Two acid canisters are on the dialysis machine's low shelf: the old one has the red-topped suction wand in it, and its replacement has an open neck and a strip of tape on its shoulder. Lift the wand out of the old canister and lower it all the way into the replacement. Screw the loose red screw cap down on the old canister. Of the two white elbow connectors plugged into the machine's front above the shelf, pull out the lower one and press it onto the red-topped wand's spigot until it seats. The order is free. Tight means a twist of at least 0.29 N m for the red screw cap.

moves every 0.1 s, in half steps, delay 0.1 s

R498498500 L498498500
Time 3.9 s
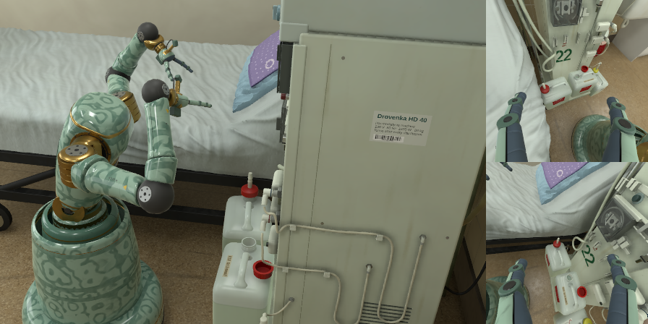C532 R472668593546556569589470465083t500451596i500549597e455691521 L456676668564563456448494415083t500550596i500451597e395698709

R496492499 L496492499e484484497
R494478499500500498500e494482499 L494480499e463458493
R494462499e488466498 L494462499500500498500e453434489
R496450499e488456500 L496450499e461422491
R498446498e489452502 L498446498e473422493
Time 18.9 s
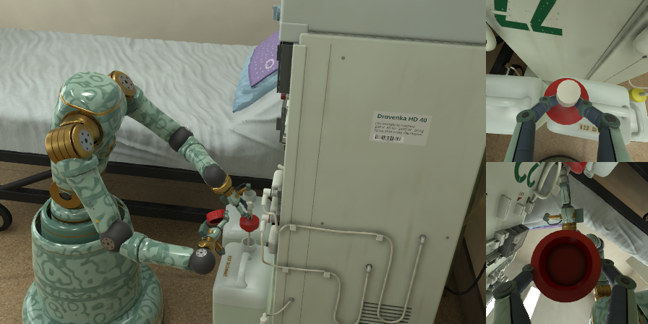C532 R489738564517489598420556521051t500468596i500530597e422740543 L512766598561579499497501400009t500510596i500490596e453729653

L498552502
R498496502 L500542502
L500536502
L498530500
L498518500
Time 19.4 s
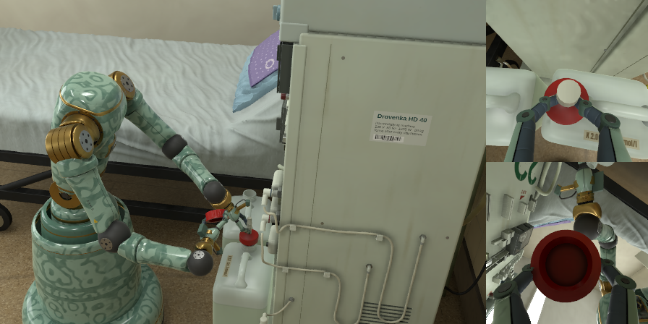C532 R489737564519486597418553523051t500468596i500530597e421741544 L512778598561579499497501400009t500510596i500490596e450733650

hold
hold
hold
hold
R498498502
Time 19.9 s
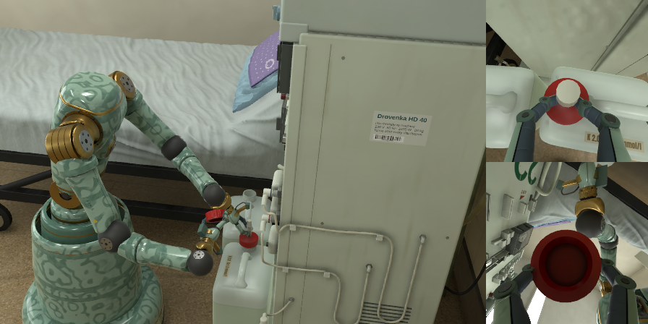C532 R489737564518486597418553523051t500468596i500530597e421741544 L512779598561579499497501400009t500510596i500490596e449733649

hold
hold
Lt500489495i500517492
Lt500496499i500506498
Lt500501500i500499500
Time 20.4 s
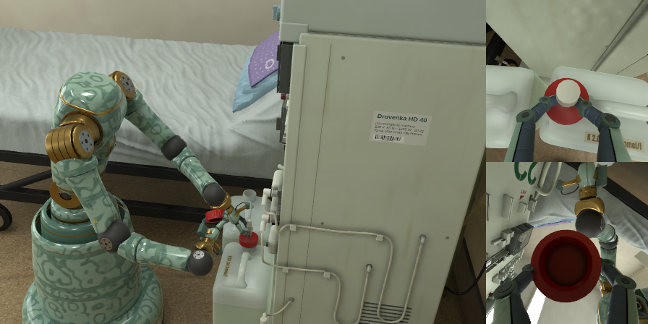C532 R489737564518486597418553523051t500468596i500530597e421741544 L512779598561579499497501400010t500510596i500489596e449733649

Lt500503500i500497500
Lt500504500i500496500
hold
Lt500502500
Lt500502500
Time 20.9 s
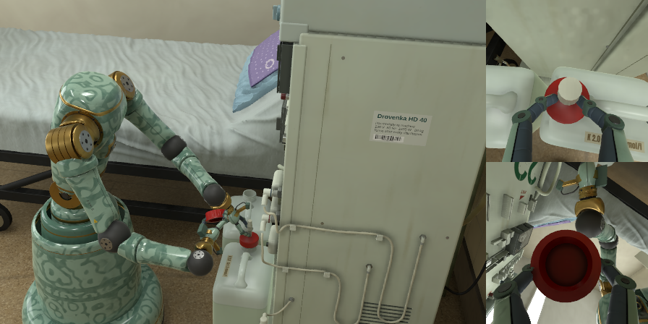C532 R489737564518486597418553523051t500468596i500530597e421741544 L512779598561579499497501400019t500515596i500485597e449733649

L496496501t500506500i500494500
L484480501t500518500i500483500
L471460503t500524500i500476500
L463442511493506503500
L460434519487514504500
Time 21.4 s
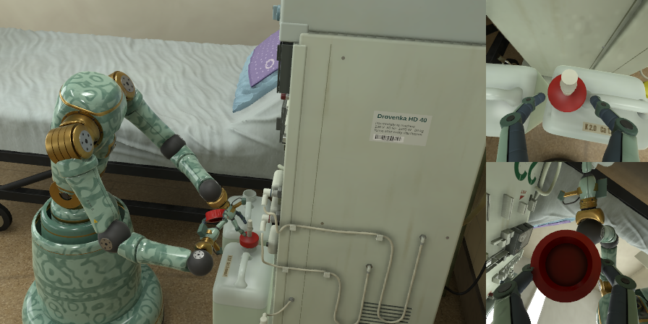C532 R489737564518486597418553523051t500468596i500530597e421741544 L507771599560580497495499400062t500538597i500464597e448734654

L465438526480522506500
R499498506 L474444530478526508500
R504498523 L478446530476526508500
R508498544 L478446528477526506500
R511498561 L481444527477526506500
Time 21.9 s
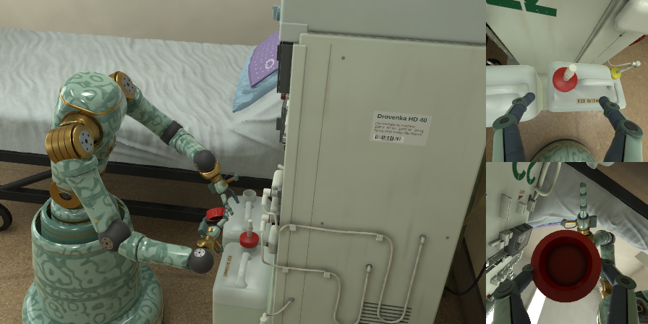C532 R490737569518486597418553523051t500468596i500530597e421741546 L499756606551580468474479406070t500541596i500460597e444729673

R513498570 L481442525476526508500
R515498572 L482440519476526508500e500458553
R515498572 L483438515476526508500
R515498572500498500500 L486432508476526508500
R513498570 L488430500476526508500
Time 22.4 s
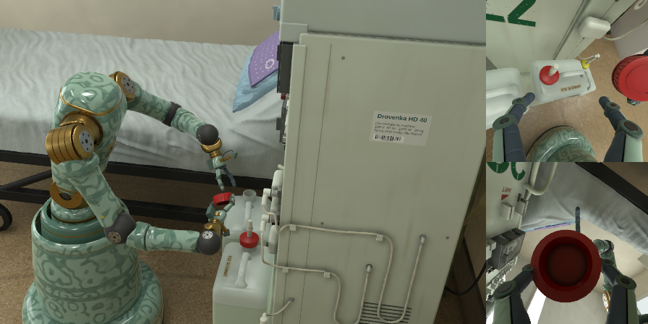C532 R494737588518486597418553523051t500468596i500530597e423742556 L495740610535573441455458421070t500541596i500460597e444719686

R511498559 L492436490478526508500
R507498546 L493450482480522506500
R503498525 L499480473487514504500
R500498508 L503508472
L504512480
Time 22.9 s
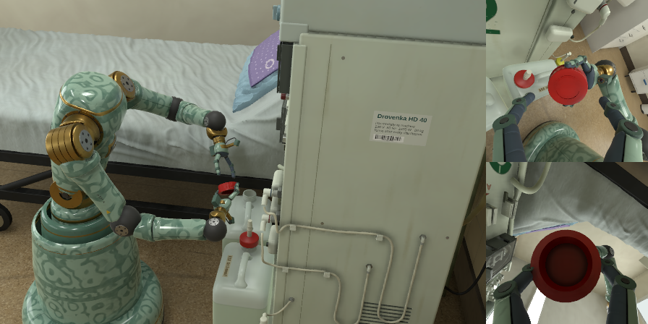C532 R496737598518486597418553522051t500468596i500530597e425741561 L494731605522564427446445436070t500541596i500460597e447717685

hold
hold
hold
hold
hold
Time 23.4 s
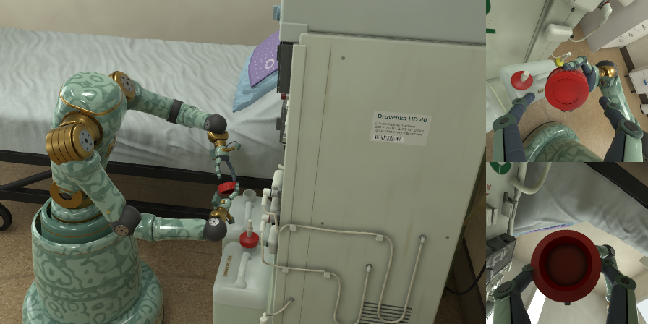C532 R496737598518486597418553522051t500468596i500530597e425741561 L495732604522564427446445436070t500541596i500460597e447718684

hold
R498498498
hold
R496498497
hold
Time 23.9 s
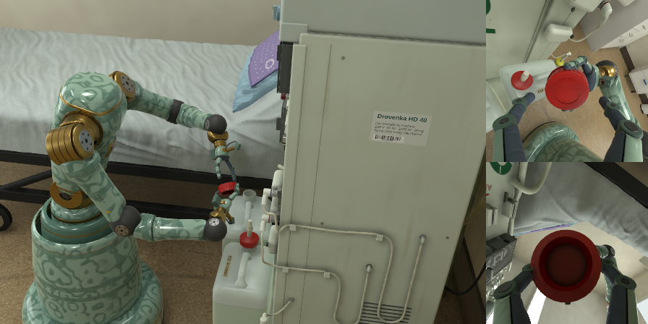C532 R496737598518486597418553522051t500468596i500530597e425741561 L495732604522564427446445436070t500541596i500460597e447718684

hold
L500508488t500498500i500502500
L502518478500500502500t500493501i500509501
L503520476t500499500i500501500
L502516480t500501500i500499500
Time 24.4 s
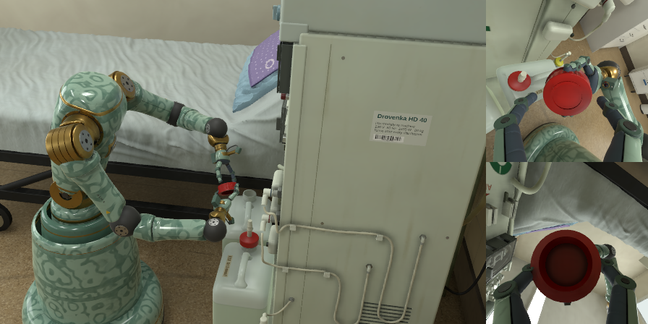C532 R496737598518486597418553522051t500468596i500530597e425741561 L495735601521564427447444436061t500537597i500465597e448720681

L500508488t500502500
hold
hold
L498498500t500494500i500504500
hold
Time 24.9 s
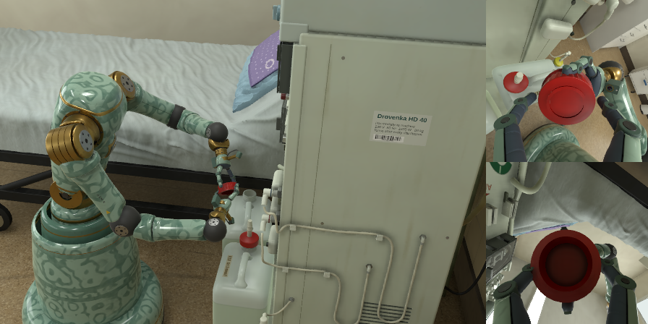C532 R496737598518486597418553522051t500468596i500530597e425741561 L496736600521564427447445436064t500538597i500462597e448721680

Li500504500
Li500504500
Li500504500
Lt500499500i500504500
Lt500497500i500499500
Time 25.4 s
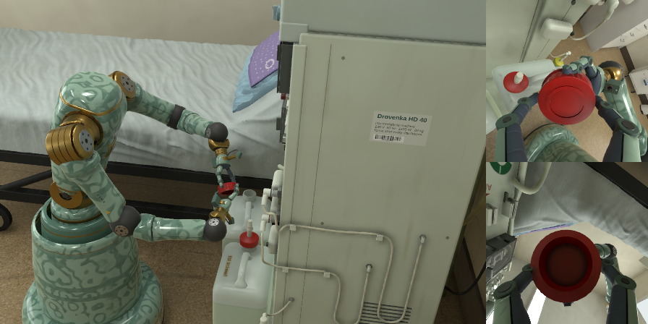C532 R496737598518486597418553522051t500468596i500530597e425741561 L496736600521564427447445436055t500534597i500467597e448721680

Lt500498500i500506500
Lt500491500i500516499
Lt500485499i500525496
Lt500484498i500525495
Lt500483497i500526494
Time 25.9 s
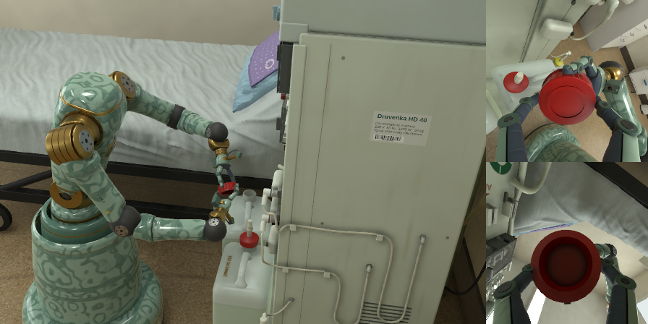C532 R496737598518486597418553522051t500468596i500530597e425741561 L496736600521565427447445436052t500532597i500469597e448721680

Lt500483497
hold
R500498500500500498500
hold
hold
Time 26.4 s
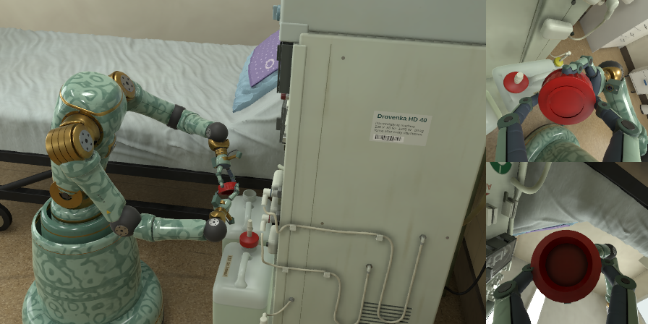C532 R496737598517486597418553522051t500468596i500530597e425741561 L496736600521564427447445436051t500531596i500469597e448721680

Rt500514499i500480497 Lt500479496i500532491
Rt500505500i500493500 Lt500466488i500547475
Rt500499500i500501500 Lt500458480i500552461
Rt500497500i500503500 Lt500458479i500552460
Rt500495500i500504500 Lt500458478i500553458
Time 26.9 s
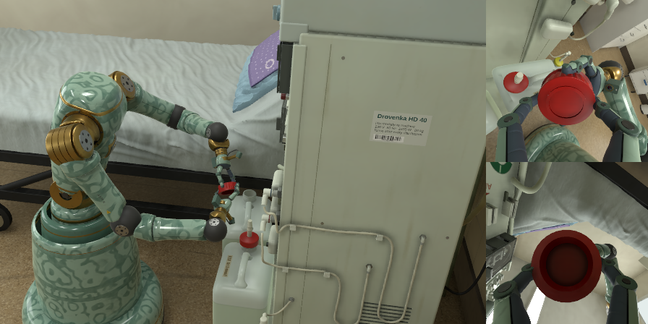C532 R496737598517486597418553522056t500466596i500533597e425741561 L496736599521564427447445436050t500530596i500469597e448721680

Rt500491500i500509500
Rt500494500i500507500
Rt500497500
Ri500501500
hold
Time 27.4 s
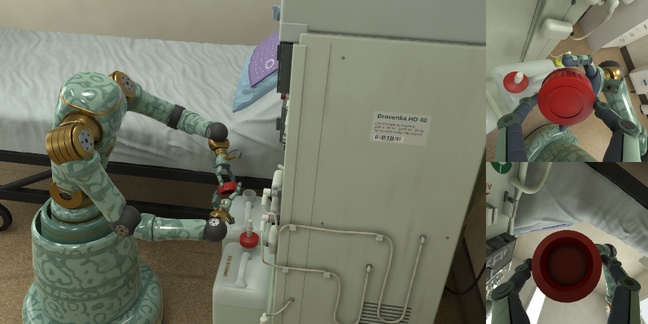C532 R496737598518486597418553522071t500459596i500540597e425741561 L496736600521564427447445436050t500530596i500469597e448721680

R497498493t500501500
R493502472
R489506451498500500500t500507500i500495500 L498496502
R488510445494502491500t500512500i500489500 L495484517506498501500
R491514453487506481500i500489500 L492472533512494500500
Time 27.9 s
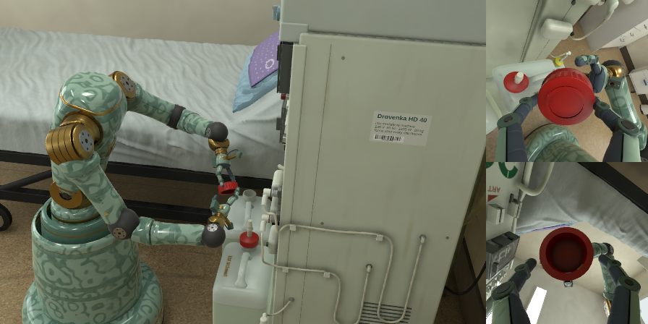C532 R495739590518487598420556522059t500465596i500536597e424742556 L495735601522566428447445435050t500530596i500469597e448720681

R497516485477510469500t500507500i500489500 L500474545520490502500
R503518517469514458500t500504500i500496500 L513484551528486503500
R506520534465514449500t500503500i500495500 L524496554532484502500
R507522538462512444500t500497500i500494499 L529504550532484502500
R509524540460510442500t500513498i500472491 L532508547532486502500
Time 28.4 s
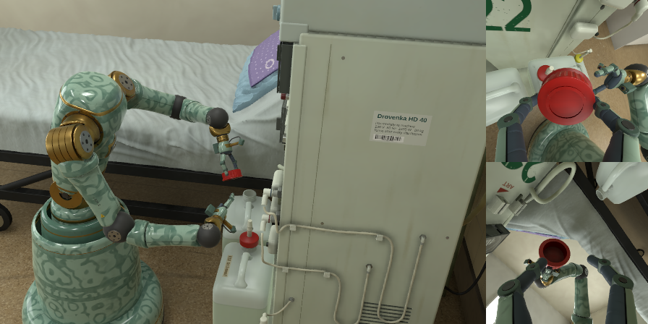C532 R496745593527506596451586509041t500473596i500525597e421743557 L500733615528581449457463418050t500530596i500469597e450713685

R508524542458508441500t500508499i500489498 L532510545532486504500
R508522542458504441500t500501500i500506501 L532510545532484504500
R509522540456502443500t500495501 L532508545532484502500
R509522540456500443500 L530508544532486502500
R507524540456498443500 L529508542530486502500
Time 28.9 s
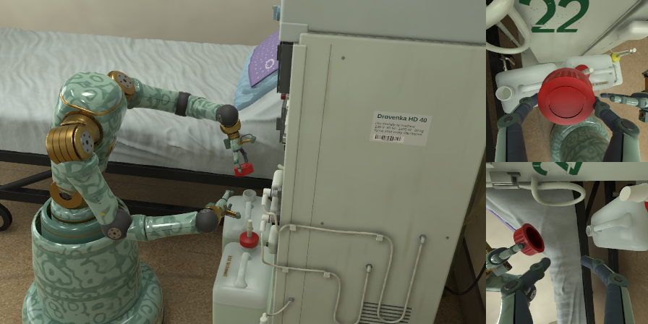C532 R499752604539525589502596473035t500476596i500522596e419744561 L509736628530593479470488405050t500530596i500469597e455709683

R507524538456494445500 L522506533522488500500e514486490
R507522538455492447500 L514504521516492501500
R507520538453490446500 L508500512
R507520536453486448500
R508520534453482450500
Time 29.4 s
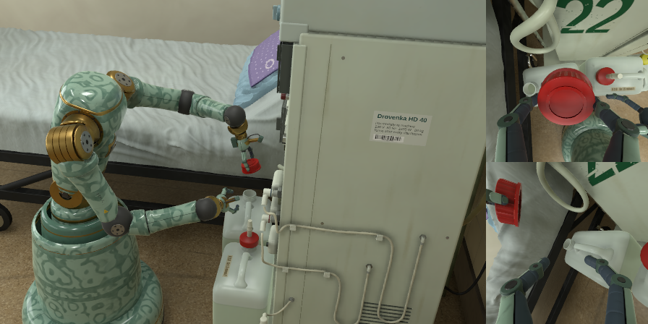C532 R501758614548538579547564440037t500476597i500524597e419743564 L513737633530595492476500403050t500530596i500469597e457707681

R508520534451480450500
R506516532450478452500
R507516530451476456500
R507514526451470460500
R506514522450466464500
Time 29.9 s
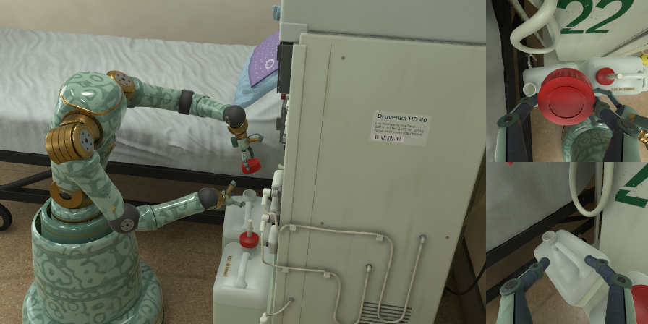C532 R504764623551551569578507438037t500476597i500524597e425741565 L513737633530595492476500403050t500530596i500469597e457707681

R507514518448464466500
R507514518447464468500
R507512516449464470500
R507510516452466473500
R506510513459470478500
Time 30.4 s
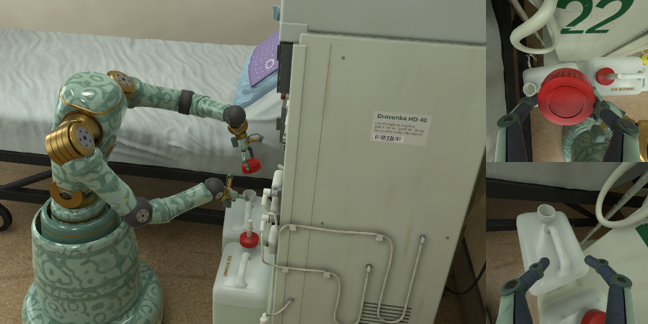C532 R506768627547567557588460474037t500476597i500524597e434735566 L513737633530595492476500403050t500530596i500469597e457707681

R504508511467476481500
R503504507476482487500
R501500504483488491500
hold
R498498500
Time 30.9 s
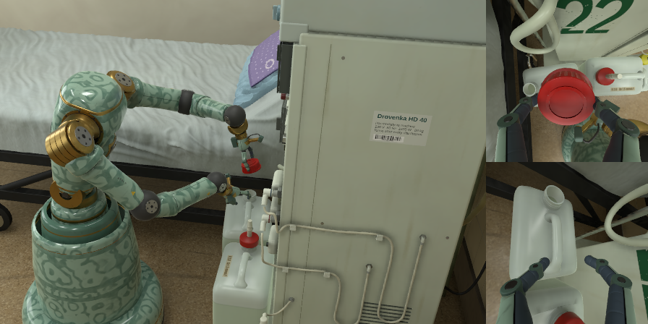C532 R507770629547573549585448496037t500476597i500524597e438732568 L513737633530595492476500403050t500530596i500469597e457707681

R498498500500500500500
hold
R498498500 L498500500
R496510499e494516511 L498512500e498534487
R496528499e486542520 L498530500e496574477
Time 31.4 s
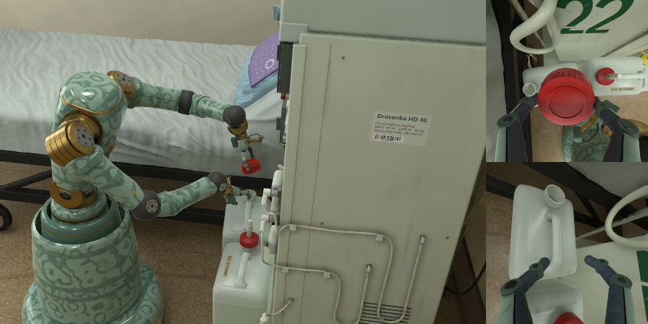C532 R507771629547573549585448497037t500476597i500524597e437733569 L513738633530595492476500403050t500530596i500469597e456709681

R496542499e483558523 L498542500e497594471
R498542498e488558522 L498540500e498594469
R500530498e490548520 L498530500e499582465
Re492528519 Le497562463
hold
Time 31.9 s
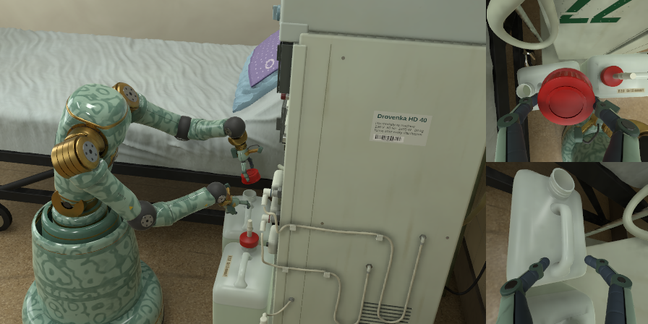C532 R507780629547573549585448497037t500476597i500524597e433747574 L513748633530595492476499403050t500530596i500469597e455732673

hold
hold
hold
R505508507t500502500i500498500
R511518514t500506499i500492499
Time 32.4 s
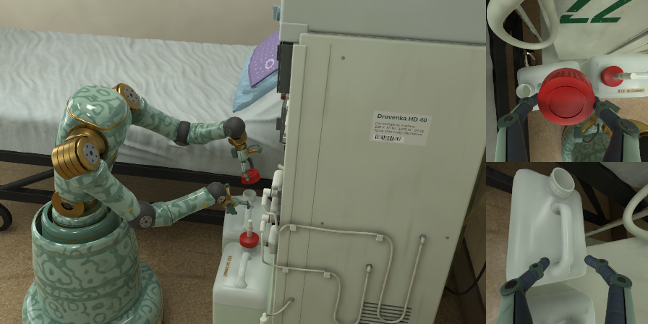C532 R507781630547573549585448497037t500476597i500524597e434746575 L513747633530595492476500403050t500530596i500469597e455732672

R515524517t500501500i500499500e530476514
R517526518
R516524513t500498500
R512516512i500501500
R505508507
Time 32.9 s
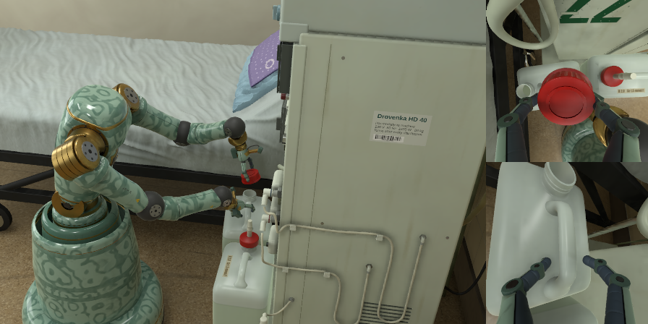C532 R512788634547573549585448496034t500477596i500522596e440739580 L513747633530595492476500403050t500530596i500469597e455732672

hold
hold
Rt500505500i500495500
hold
Rt500505500
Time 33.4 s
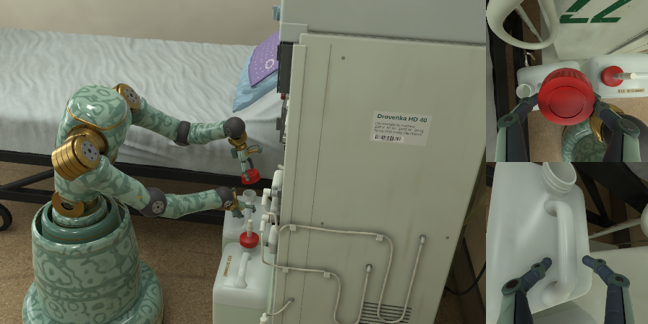C532 R512788634547573549585448496028t500481596i500519596e440739581 L513747633530595492476500403050t500530596i500469597e455732672

Rt500505500i500495500
Rt500505500i500496500
Rt500505500i500496500
Rt500505500i500496500
Rt500505500i500501500
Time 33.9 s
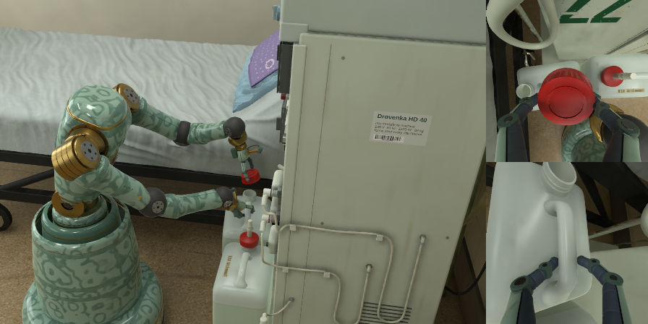C532 R512788634547573549585448496017t500487596i500515597e440739581 L513747633530595492476500403050t500530596i500469597e455732672

Rt500505498i500491497
Rt500516492i500475487
Rt500524484i500464474
Rt500525482i500464471
Rt500526481i500464471 Li500552458
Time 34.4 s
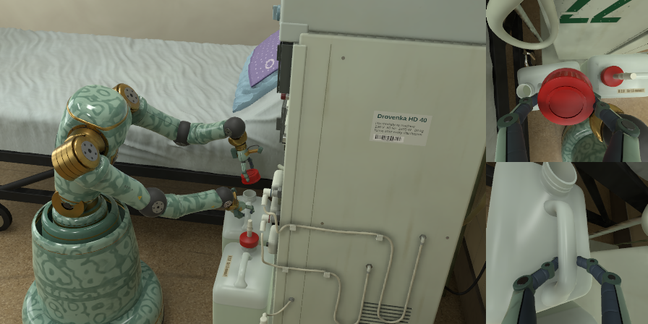C532 R512788634547573549585448496012t500489596i500513596e440739581 L513747633530595492476500403050t500530596i500469597e455732672

Rt500526482i500464472
hold
hold
hold
hold
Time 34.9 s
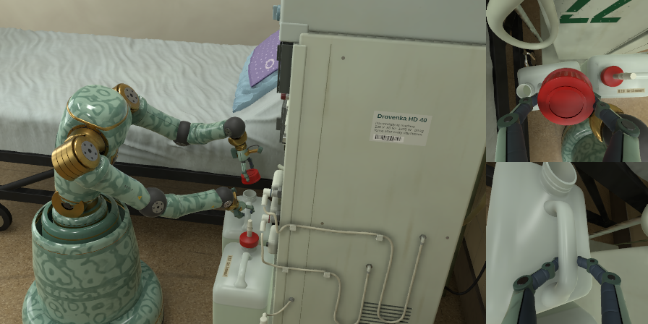C532 R512788634547573549585448496012t500490595i500513596e440739581 L513747633530595492476500403050t500530596i500469597e455732672

R496494497
hold
hold
hold
R496492497
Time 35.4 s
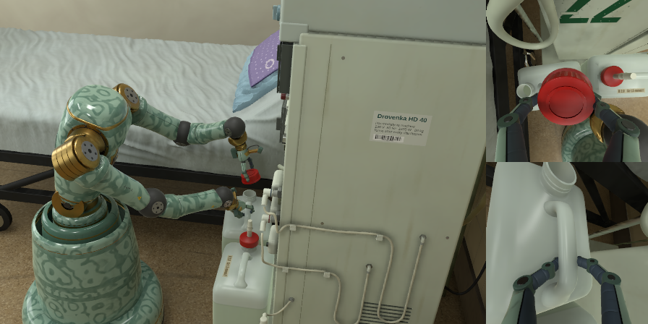C532 R512788634547573549585448496012t500490596i500513596e440739580 L513747633530595492476500403050t500530596i500469597e455732672

R497490493
R498490487
R497492481
R496494479
R496494477
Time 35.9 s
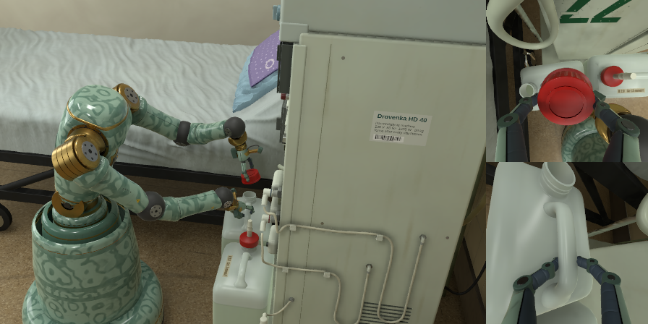C532 R512787631547573549585448496012t500490596i500513596e439741577 L513747633530595492476500403050t500530596i500469597e455732672

R497498481
R496502487
R497502493
hold
hold
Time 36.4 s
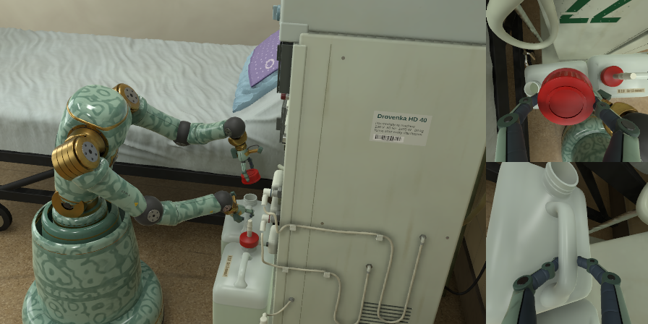C532 R512788628547573549585448496012t500490596i500513596e438742575 L513747633530595492476500403050t500530596i500469597e455732672

hold
hold
hold
R498498500
hold
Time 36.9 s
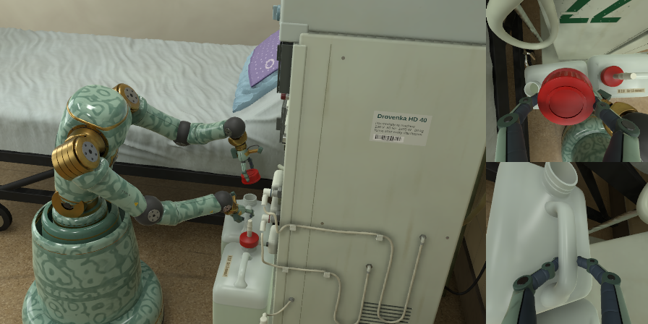C532 R512788628547573549585448496012t500490596i500513596e438742575 L513747633530595492476500403050t500530596i500469597e455732672

hold
hold
L499512518503502507500
L501528537506506513500
L504544556509508518500
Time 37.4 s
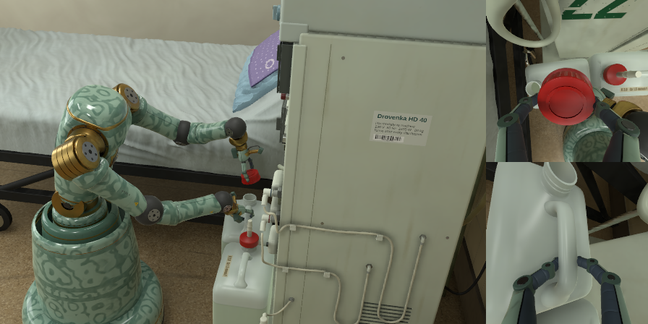C532 R512788628547573549585448496012t500490596i500513596e438742576 L513751637525597493474500403050t500530596i500469597e454732674

L504552566510510520500
L503558570510512522500
L503560568510512524500
L503562560508510520500
L503562547507508516500
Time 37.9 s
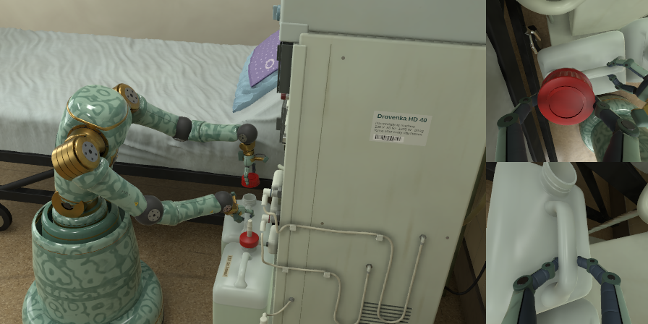C532 R512788628547573549585448496012t500490596i500513596e438742575 L514767655505600500465502407050t500530596i500469597e453730677

L500566531504506509500
L499564516503502505500
L499554506
L498540500
L498520500
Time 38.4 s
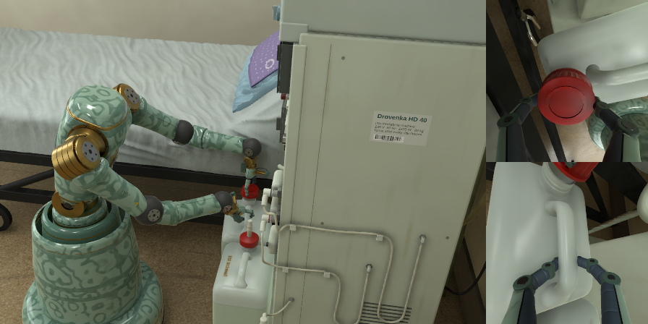C532 R512788628547573549585448496012t500490596i500513596e438742575 L514782659500600503462502407050t500530596i500469597e453733674

hold
hold
hold
Le502506488
Le499518475
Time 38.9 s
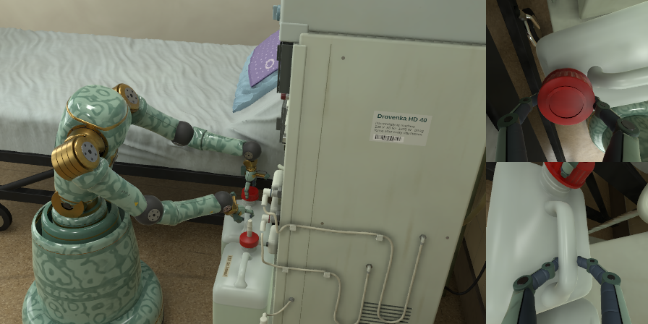C532 R512788628547573549585448496012t500490596i500513596e439742576 L514783659500600503462502407050t500530596i500469597e453734673

Le497526465
Le495526460
Le498524457
Le500522455
Le503518454
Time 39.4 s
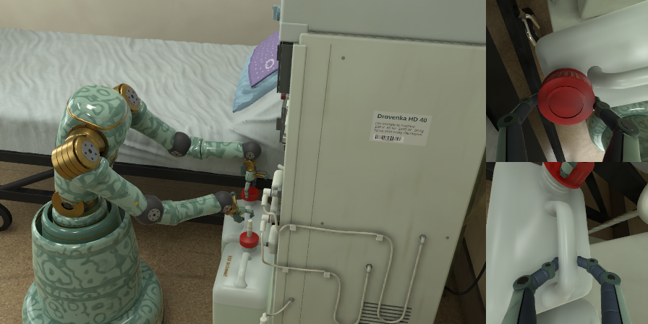C532 R512788628547573549585448496012t500490596i500513596e439742576 L514783659500600502462502407050t500530596i500469597e451741663

Le504512460
L496498499
hold
hold
hold
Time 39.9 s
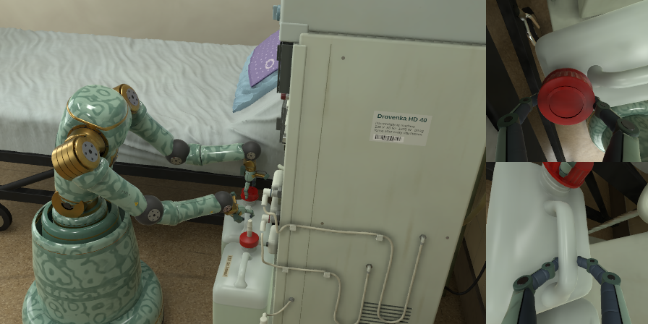C532 R512788628547573549585448496012t500490596i500513596e438742576 L514783659500600503462502407050t500530596i500469597e451743659

L500500498
L501504496
L501508496
L500508498
L498508500
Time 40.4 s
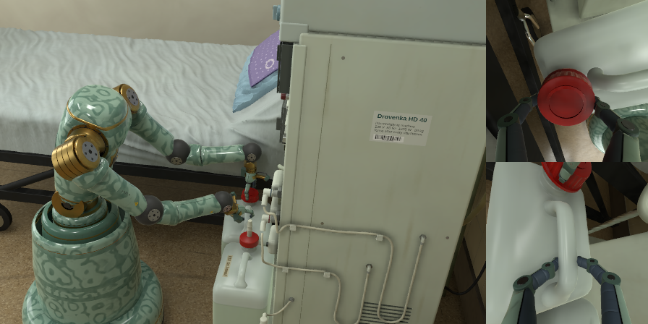C532 R512788628547573549585448496012t500490596i500513596e439742576 L515785659500600502462502407050t500530596i500469597e451742658

L496512499
L496512499
L498510500
L498508500
L498508500
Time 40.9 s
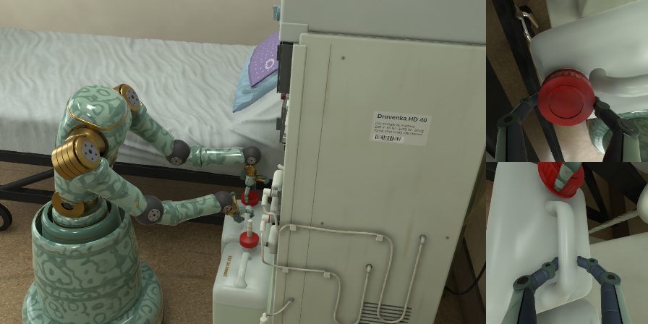C532 R512788628547573549585448496012t500490596i500513596e439742576 L514788659500600503462502407050t500530596i500469597e451743658

L498508498
L498496500
L498496500t500458480i500551458
R498496500
hold
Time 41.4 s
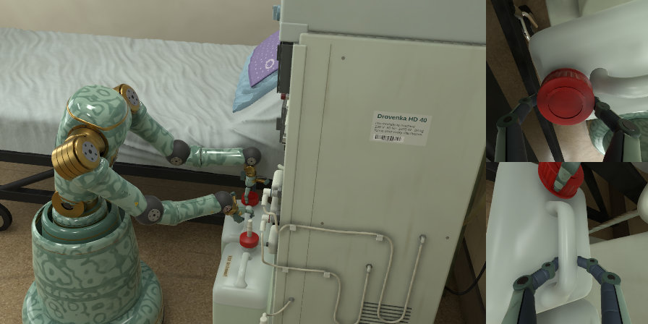C532 R512788628547573549585448496012t500490596i500513596e439742576 L514788659500600502462502407050t500529595i500469597e451743658

hold
hold
L498498500500504500500
L500502500500516500500
L500504502502534502500
